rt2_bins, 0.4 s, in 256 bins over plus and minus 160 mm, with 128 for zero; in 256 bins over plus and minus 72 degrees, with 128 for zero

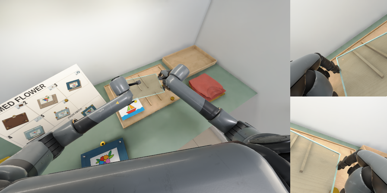R 583 -199 831, 1 14 -99, 100 -4 0, 56, tips 10 -3 124, 28 96 126, 6 44 70, -13 41 62. L 555 39 830, 2 -15 -99, -96 -26 2, 59, tips 12 5 124, 28 -96 126, 6 -44 70, -13 -41 62. Base. Head -9 57. Camera 119 -11 1410, 54 -8 -84, -16 -99 0

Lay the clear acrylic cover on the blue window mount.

0 83 153 128 128 128 118 91 128 127 128 127 129 128 128 128 129 128 128 129 98 152 128 127 128 118 99 128 128 128 128 128 128 128 128 129 128 128 129 128 128 128 128 128
